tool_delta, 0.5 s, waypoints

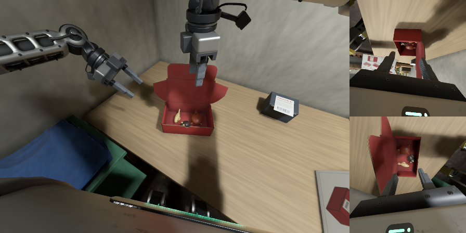R 64 203 318, 4 100 3, 18 3 -98, 55. L -153 283 364, 68 72 -11, 27 -10 96, 65. Base. Head 10 52. Camera 476, 0 79 62, 100 0 0

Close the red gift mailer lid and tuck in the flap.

R537436474496496529500 L520556520491474477500 B500500500
